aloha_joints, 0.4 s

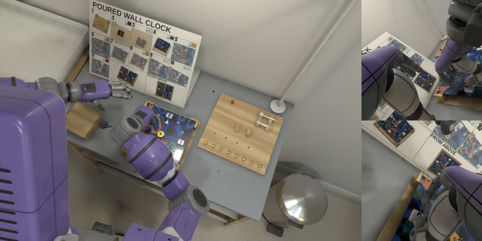R joints 59 13 -56 103 4 -95 61, 495 5 39, -2 0 -100, 99 -11 -2, 12, tips 18 27 106, 19 64 108, 6 45 63, -11 43 56. L joints 107 60 -104 111 86 -14 -8, 511 100 139, 21 -31 -93, -53 76 -37, 96, tips 15 9 124, 21 -102 125, 4 -102 125, -12 -103 122. Torso joints 440. Base. Camera 152 -238 1033, 37 11 -92, 28 -96 0
[1.872, 1.047, -1.810, 1.935, 1.503, -0.238, -0.146, 1.00, 0.015, 0.009, 0.124, 0.021, -0.102, 0.125, 0.004, -0.102, 0.125, -0.012, -0.103, 0.122, 1.036, 0.222, -0.971, 1.798, 0.068, -1.652, 1.069, 0.13, 0.018, 0.027, 0.106, 0.019, 0.064, 0.108, 0.006, 0.045, 0.063, -0.011, 0.043, 0.056, 0.440, 0.000, 0.000, 0.000]

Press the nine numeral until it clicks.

[1.871, 1.046, -1.810, 1.934, 1.506, -0.237, -0.148, 1.00, 0.015, 0.008, 0.124, 0.021, -0.102, 0.126, 0.004, -0.102, 0.125, -0.012, -0.103, 0.122, 1.043, 0.217, -0.965, 1.762, 0.073, -1.626, 1.060, 0.12, 0.017, 0.029, 0.107, 0.018, 0.065, 0.108, 0.006, 0.044, 0.073, -0.010, 0.040, 0.065, 0.440, 0.000, 0.000, 0.000]
